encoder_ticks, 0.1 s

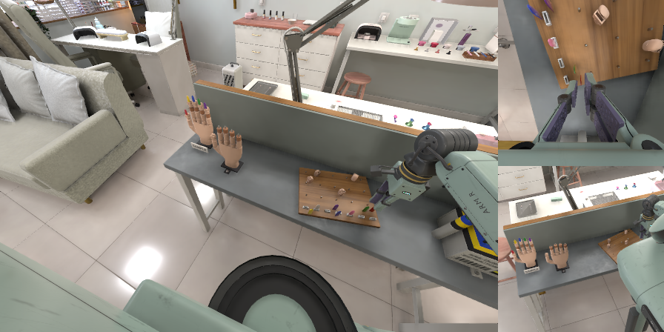R joints 85 93 -84 107 -86 95 -65, 637 -255 65, 0 0 -100, 100 -6 0, 12. Torso joints 618. Base. Camera 229 28 565, 62 23 -75, 35 -93 0
3017,3102,1092,3261,1072,3130,1311,12,618,0,0,2048

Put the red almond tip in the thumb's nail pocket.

3018,3093,1080,3267,1060,3120,1319,12,618,0,0,2048
